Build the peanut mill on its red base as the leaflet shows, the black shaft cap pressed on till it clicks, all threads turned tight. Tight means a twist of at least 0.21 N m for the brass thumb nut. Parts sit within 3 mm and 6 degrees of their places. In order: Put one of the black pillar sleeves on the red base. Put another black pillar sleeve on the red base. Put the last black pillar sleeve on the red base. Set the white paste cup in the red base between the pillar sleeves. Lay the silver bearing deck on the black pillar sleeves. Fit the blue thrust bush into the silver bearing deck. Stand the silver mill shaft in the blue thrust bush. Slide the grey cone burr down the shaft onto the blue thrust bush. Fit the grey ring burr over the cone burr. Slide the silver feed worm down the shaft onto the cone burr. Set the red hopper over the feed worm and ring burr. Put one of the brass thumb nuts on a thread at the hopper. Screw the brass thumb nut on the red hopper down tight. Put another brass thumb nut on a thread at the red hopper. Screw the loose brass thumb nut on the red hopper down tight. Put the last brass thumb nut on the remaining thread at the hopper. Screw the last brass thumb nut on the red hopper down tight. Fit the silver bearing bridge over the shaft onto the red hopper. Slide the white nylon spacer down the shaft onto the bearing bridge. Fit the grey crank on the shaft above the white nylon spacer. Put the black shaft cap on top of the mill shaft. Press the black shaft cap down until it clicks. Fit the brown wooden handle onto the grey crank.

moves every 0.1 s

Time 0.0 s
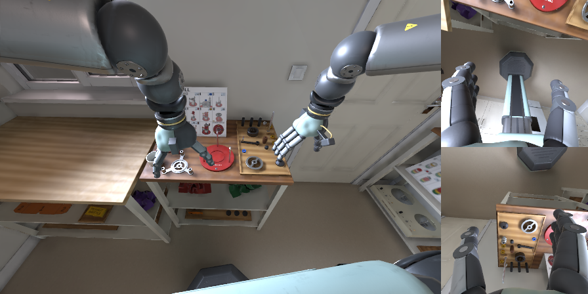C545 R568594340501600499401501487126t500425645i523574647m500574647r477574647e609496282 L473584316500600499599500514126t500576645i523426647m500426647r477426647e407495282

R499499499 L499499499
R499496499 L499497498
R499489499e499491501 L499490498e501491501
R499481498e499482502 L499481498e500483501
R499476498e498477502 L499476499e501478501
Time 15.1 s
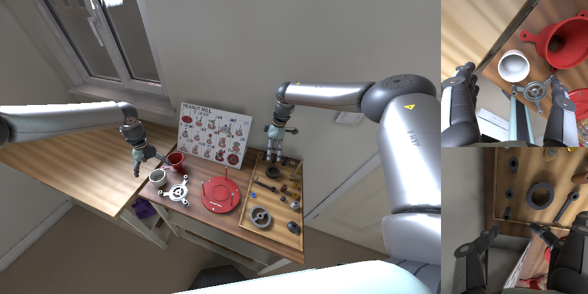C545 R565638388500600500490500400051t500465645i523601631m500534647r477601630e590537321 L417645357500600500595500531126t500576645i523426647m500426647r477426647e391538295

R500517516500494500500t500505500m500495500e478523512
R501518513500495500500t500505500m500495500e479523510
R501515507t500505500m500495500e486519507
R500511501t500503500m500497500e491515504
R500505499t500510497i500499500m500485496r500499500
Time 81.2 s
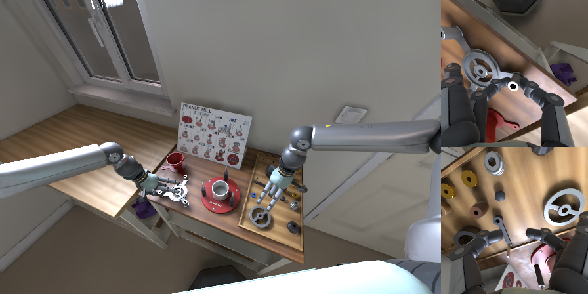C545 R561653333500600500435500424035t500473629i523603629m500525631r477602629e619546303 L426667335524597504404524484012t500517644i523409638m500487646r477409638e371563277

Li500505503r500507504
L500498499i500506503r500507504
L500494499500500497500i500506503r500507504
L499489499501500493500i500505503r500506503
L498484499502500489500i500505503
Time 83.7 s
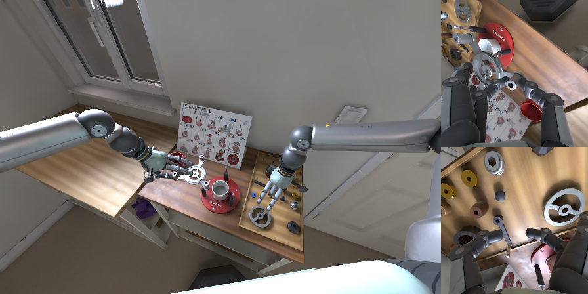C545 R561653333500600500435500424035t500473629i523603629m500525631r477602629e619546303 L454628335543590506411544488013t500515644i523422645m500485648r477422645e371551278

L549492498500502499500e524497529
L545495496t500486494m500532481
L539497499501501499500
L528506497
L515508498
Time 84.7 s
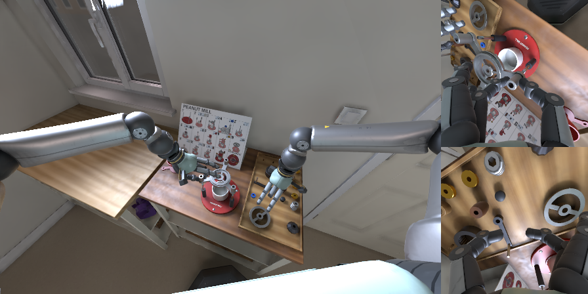C545 R561654333500600500435500424035t500473629i523603629m500525631r477602629e619546303 L478631335543590505411544490013t500516644i523422645m500485648r477422645e384553293

hold
hold
hold
hold
hold
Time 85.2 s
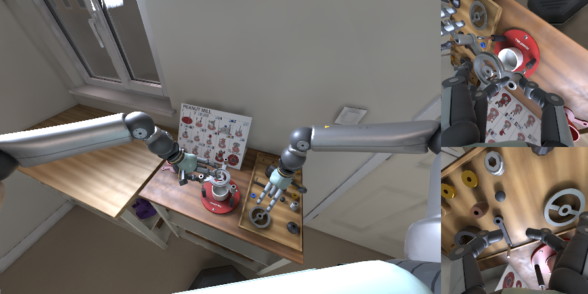C545 R561654333500600500435500424035t500473629i523603629m500525631r477602629e619546303 L478631335543590505411544490013t500516644i523422645m500485648r477422645e384553292

L499503499500502498500
L499507499500503497500
L499508499
L499506499
L500506498
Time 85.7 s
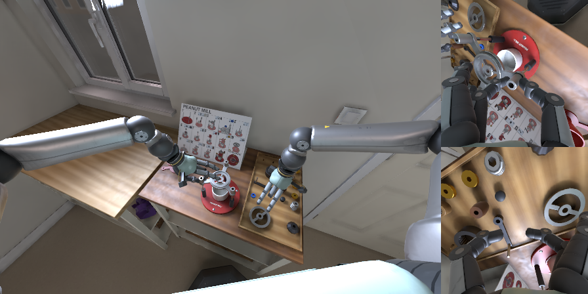C545 R561654333500600500435500424035t500473629i523603629m500525631r477602629e619546303 L478635335545589503411545492013t500516644i523422645m500485648r477422645e384556292

L500506498
hold
L499499499
hold
hold
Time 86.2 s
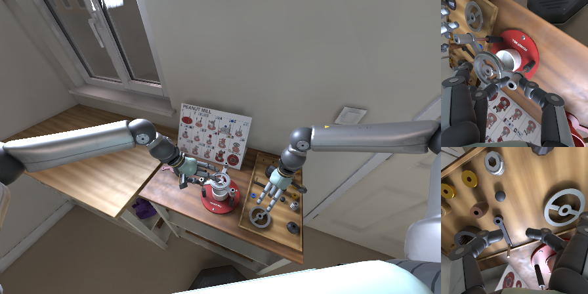C545 R561654333500600500435500424035t500473629i523603629m500525631r477602629e619546303 L478637334545589503411545492013t500516644i523422645m500485647r477422645e384557292

L500501499500500505500
L501505499499500510500
L502509499499500513500
L502512499499500514500
L500516499499500510500
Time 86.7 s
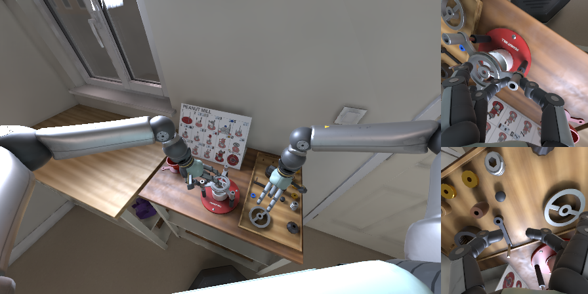C545 R561654333500600500435500424035t500473629i523603629m500525631r477602629e618546303 L478642335526597501404526491012t500516644i523422645m500487647r477422645e395554300

L498519498
L498516498
L498509498
L498503498
hold
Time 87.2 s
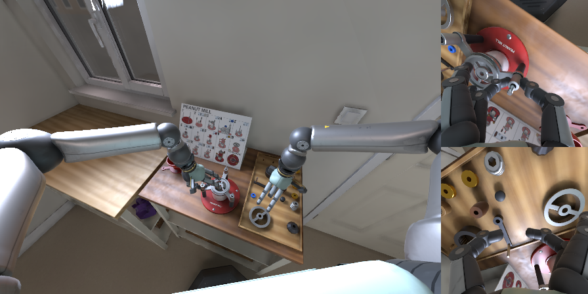C545 R561654333500600500435500424035t500473629i523603629m500525631r477602629e619546303 L478648334524597501403524491012t500517644i523422645m500487646r477422645e398558302

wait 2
L498499499t500488495m500523488
Lt500496499m500508497
Lt500501500m500500501
Lm500499500
Lt500501500
Lt500501500m500500499
Lt500503500m500499499
Lt500507500i500492496m500493499r500492496
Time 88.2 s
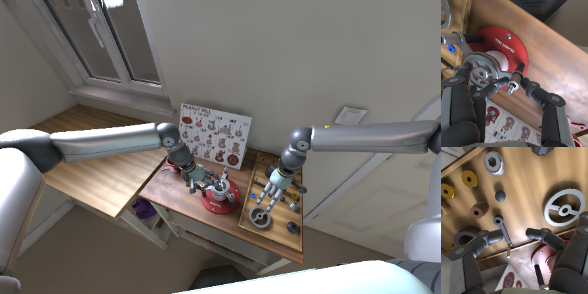C545 R561654333500600500435500424035t500473629i523603629m500525631r477602629e619546303 L478648335525597501403525491019t500520645i523422645m500484646r477422645e397558302

Lt500508500i500486492m500489499r500486492
Lt500506500i500484491m500491500r500486492
Li500487491m500495500r500487491
Li500488491m500499501r500488491
Li500491493r500490492
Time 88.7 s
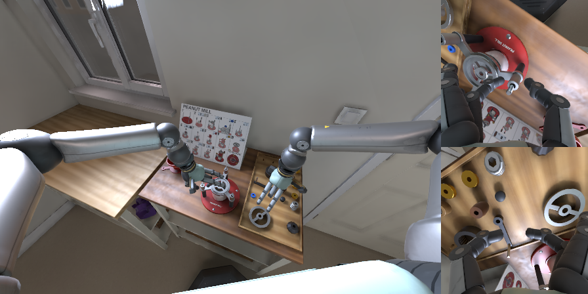C545 R561654333500600500435500424035t500473629i523603629m500525631r477602629e619546303 L478648335525597501403525491035t500526645i523403634m500474646r477403633e397558302

hold
Li500497497r500496497
Li500499499
hold
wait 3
L499500499
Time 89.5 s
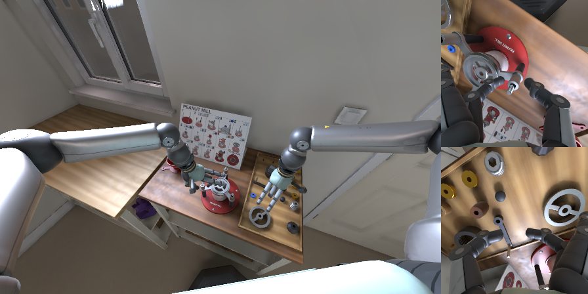C545 R561654333500600500435500424035t500473629i523603629m500525631r477602629e619546303 L478648335525597501403525491034t500527645i523397629m500475647r477397629e397558302

hold
hold
hold
R498499498500496500500t500499500m500501500 L499491498e501492502
R497499498500492499500t500498500m500502500 L499481499
R497499497500491499500 L498467501500500501500
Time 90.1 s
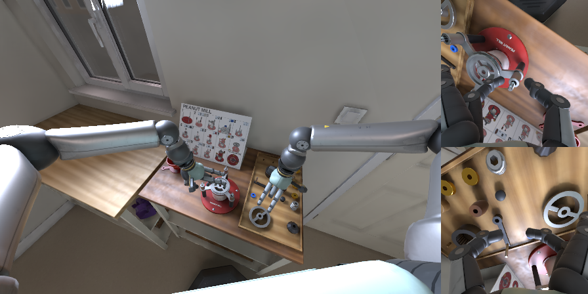C545 R561653333500600500440500420036t500472629i523603629m500526631r477602629e618546303 L478645335525597501403525491034t500527645i523397629m500475647r477397629e397554301

R496499497500491500500 L494458504
R495499497500488500500t500498500m500502500 L485461514500500502500e499475498
R494499497500484500500m500501500 L476471525500500504500e504468499
R494500497501483500500t500497500m500503500 L470486532500499505500e510474502
R494500496501483500500t500499500m500501500 L467498536500499506500
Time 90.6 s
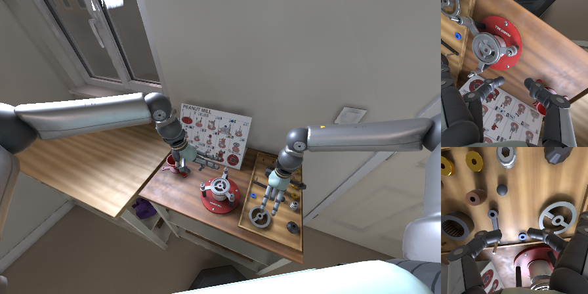C545 R558654332500600500461500408040t500470629i523603629m500528631r477602629e617546305 L469629345519598501402519491034t500527645i523397629m500475647r477397629e398540301

R494500496500482500500t500496500m500504500 L465504537500500506500
R494500496500482500500t500499500m500501500 L465505537500500506500
R494499496500483500500t500496501m500504501 L465505537500500506500
R494499496500483500500t500499500m500500499 L466505537500500506500
R494500496500482500500t500496503m500503503 L467506535500499506500
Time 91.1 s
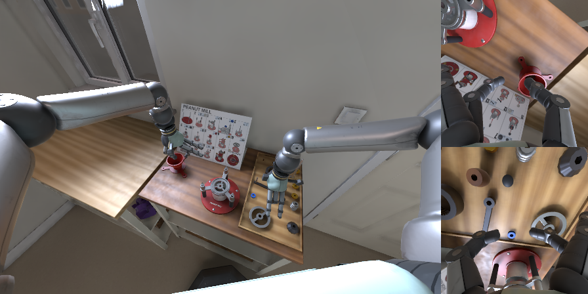C545 R555654331500600500494500400047t500467630i523603629m500532631r477602629e615546306 L449632366508600500401508491034t500527645i523397629m500475647r477397629e406540305

R494500496500482500500 L468507534501499506500
R494500496501482500500t500495506m500505506 L472510530501500505500
R494500496501483500500t500498502m500501502 L478513522500500504500
R494500496500483500500t500496505m500504505 L488513511501500503500
R494500497500482500500t500499501m500500501 L496510503
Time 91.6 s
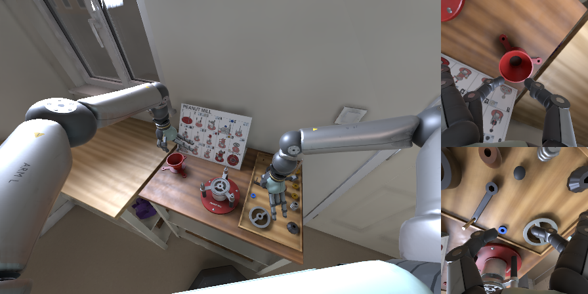C545 R552655329500600500528500404055t500462635i523603629m500536636r477602629e612545308 L436638380500600500400500490034t500527645i523397629m500475647r477397629e420545310

R493500496501482500500t500496505m500504505
R493501496501483500500t500499501m500500501 L499501497
R494501496500483499500t500497504m500504505e495504505
R494502496500482499500t500499501m500500501e497508504
R494504496500482500500t500497504m500504505e496508504
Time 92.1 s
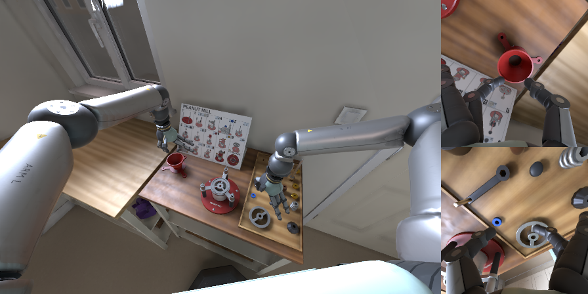C545 R549656328501600500559500419064t500458640i523603629m500540641r477602629e610547310 L436639380500600500400500490034t500527645i523397629m500475647r477397629e420546310

R494505497500484500500t500497505m500504505
R496507498500490500500
R499508498t500498503
R500505498
hold
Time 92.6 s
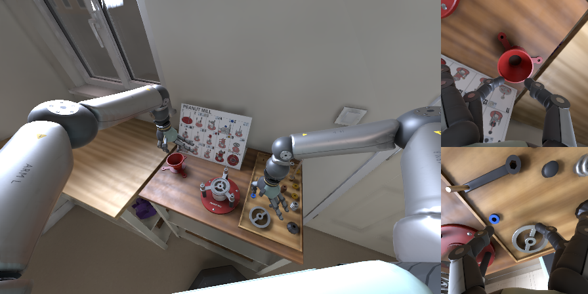C545 R548660327500600500571499429072t500454645i523603629m500544646r477602629e609550311 L436639380500600500400500490034t500527645i523397629m500475647r477397629e420546310

R499500499
hold
R499499499
hold
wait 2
L499500497
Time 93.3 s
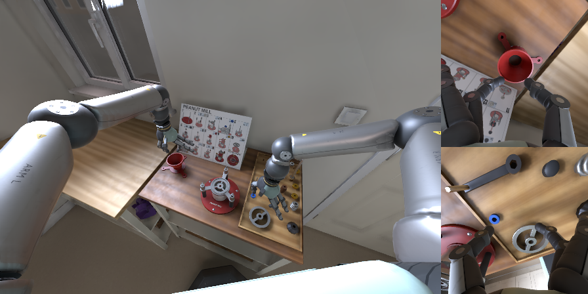C545 R548660327500600500570500429072t500454645i523603629m500544646r477602629e609550311 L436639380500600500400500490034t500527645i523397629m500475647r477397629e420546310

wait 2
L500499498
Lt500503501i500501501m500498501r500501501
Lt500514504i500508506m500486503r500508506
Lt500528505i500518513m500471504r500518513
L499499498t500540502i500523515m500458500r500524515
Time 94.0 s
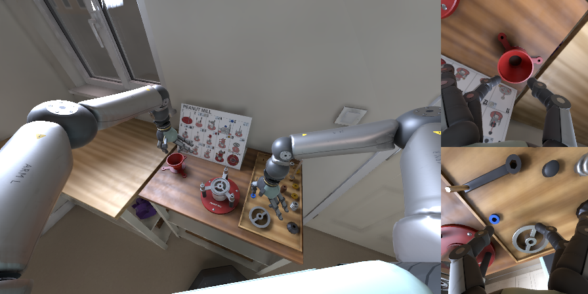C545 R548660327500600500570500429072t500454645i523603629m500544646r477602629e609550311 L436639380500600500400500490056t500537648i523404635m500463650r477404635e419546310

Lt500537498i500522512r500522512
Lm500477496
Lt500515495m500489497
hold
hold
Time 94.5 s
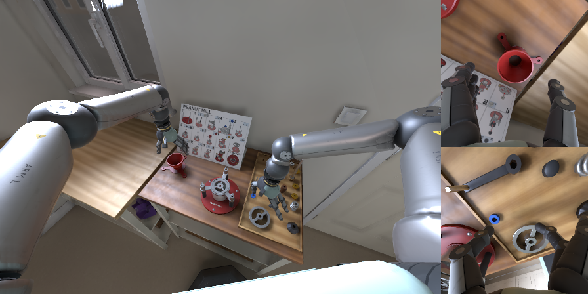C545 R548660327500600500570500429072t500454645i523603629m500544646r477602629e609550311 L436639380500600500400500490126t500572646i523426646m500427647r477426647e419546310

R500503500
R501508500
R502512500
R502514501 Lt500501500
R500512500
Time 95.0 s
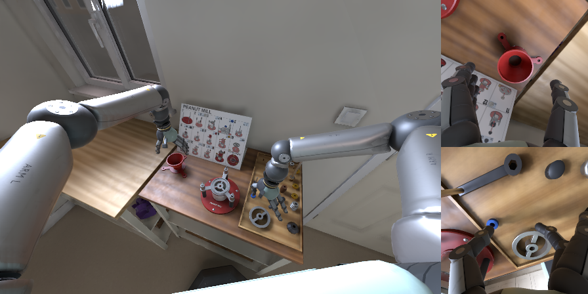C545 R549665327500600499571499429072t500454645i523603629m500544646r477602629e608553312 L436639380500600500400500490126t500575645i523426646m500426647r477426647e419546310

R500507499
R503503497
R507501494
R510501492t500501500
R511500491
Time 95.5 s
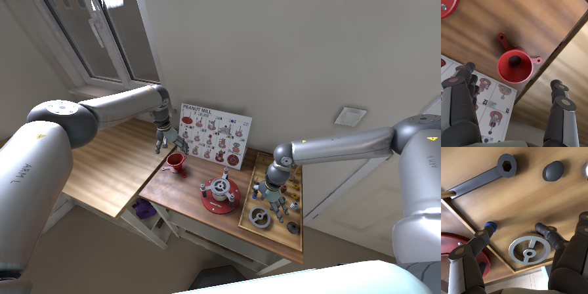C545 R551667326500600500571500429073t500453645i523603629m500544646r477602629e611554310 L436639380500600500400500490126t500576645i523426646m500426647r477426647e419546310

R511500491
R510500491t500502500
R510500492e510507491
R508500493e510508492
R505500495t500502500 Le505501501
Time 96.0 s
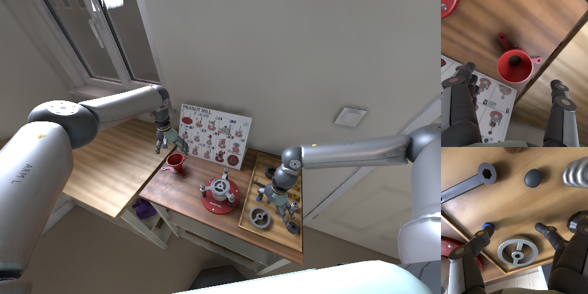C545 R556667323500600500571500429073t500454645i523603629m500544646r477602629e617556305 L436639380500600500400500490126t500576645i523426646m500426647r477426647e419546310

R502500497t500502500
Rt500502500
Rt500502500
R499499499
R499492499
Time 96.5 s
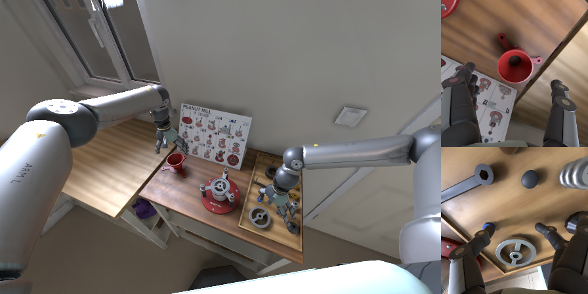C545 R557667322500600500571500429071t500455645i523603629m500544646r477602629e617555305 L436639380500600500400500490126t500576645i523426646m500426647r477426647e419545310

R499485500t500502498m500498498
R496484502t500501500m500497500
R493487504t500504500i500497503m500492500r500497502
R492492505t500501496i500501500m500498496r500500499
R492496506t500503493m500497493r500501499
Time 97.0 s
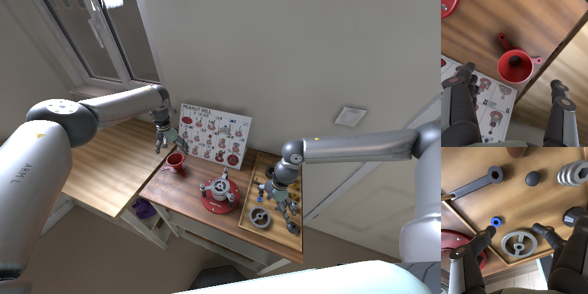C545 R555661324500600500571500429062t500458644i523602630m500539645r477600631e616553306 L436639380500600500400500490126t500576645i523426646m500426647r477426647e419545310

R492498506501499500500i500501499
R492498505t500504492m500497492
R492498505t500506490m500496493
R492497506t500504494m500495492
R492498506t500505494m500496495
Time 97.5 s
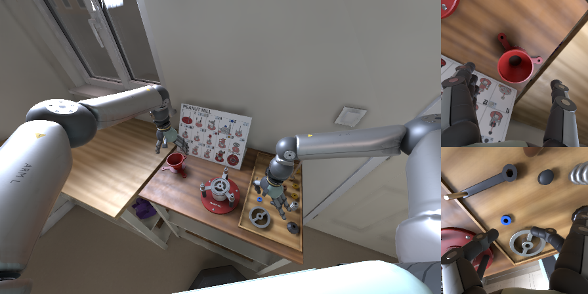C545 R550660328500600500571500430050t500465632i523601630m500533633r477603629e612552309 L436639380500600500400500490126t500576645i523426646m500426647r477426647e419545310

R492499505500499500500t500506497m500496497
R494502504t500507498m500496499
R495505503t500505500m500495500
R497504501t500498503m500499500
Rt500501501m500497500
